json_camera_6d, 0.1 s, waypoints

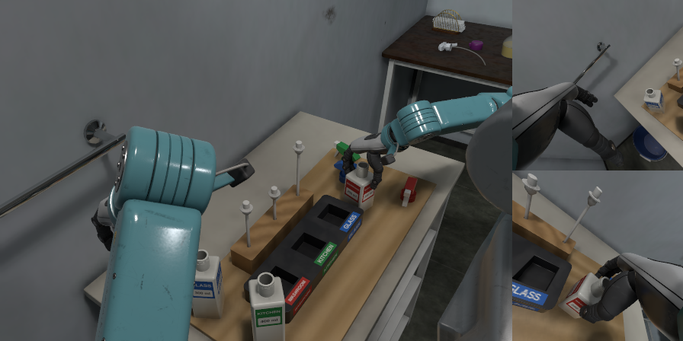R 252 15 1032, 4 78 62, -62 -47 63, 59, tips 15 10 124, 21 85 126, 4 84 125. L -135 110 528, 4 79 62, 76 38 -53, 96, tips 15 12 123, 21 -106 124, 4 -106 125. Base. Camera 764, -4 -79 -62
{"right": {"position": [0.252, 0.015, 1.032], "rotation": [-0.787, 0.407, -0.464, -0.616, -0.469, 0.633], "gripper": 0.059, "thumb": [0.015, 0.010, 0.124], "index": [0.021, 0.085, 0.126], "middle": [0.004, 0.084, 0.125]}, "left": {"position": [-0.135, 0.110, 0.528], "rotation": [0.647, -0.491, 0.583, 0.761, 0.375, -0.529], "gripper": 0.096, "thumb": [0.015, 0.012, 0.123], "index": [0.021, -0.106, 0.124], "middle": [0.004, -0.106, 0.125]}, "base": [0.000, 0.000, 0.000]}

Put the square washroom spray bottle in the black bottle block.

{"right": {"position": [0.253, 0.020, 1.036], "rotation": [-0.786, 0.406, -0.465, -0.616, -0.469, 0.632], "gripper": 0.051, "thumb": [0.015, 0.014, 0.124], "index": [0.021, 0.082, 0.126], "middle": [0.004, 0.079, 0.125]}, "left": {"position": [-0.134, 0.109, 0.528], "rotation": [0.647, -0.491, 0.583, 0.761, 0.375, -0.529], "gripper": 0.096, "thumb": [0.015, 0.012, 0.123], "index": [0.021, -0.106, 0.124], "middle": [0.004, -0.106, 0.125]}, "base": [0.000, 0.000, 0.000]}
